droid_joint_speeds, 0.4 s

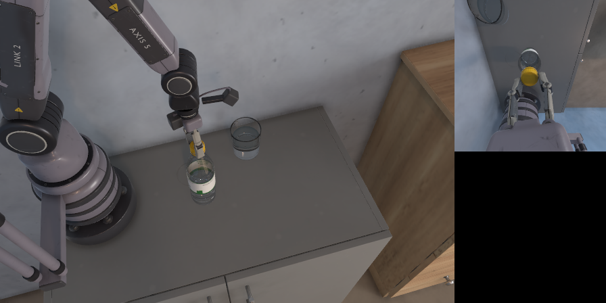R joints 10 19 139 0 23 -25, 275 -47 224, 0 0 -100, 25 -97 0, 30. Camera 261 -516 853, 10 56 -82, 97 -25 -6

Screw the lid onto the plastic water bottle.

[0.00, -0.02, -0.01, -0.02, 0.04, 0.40, 1.00]
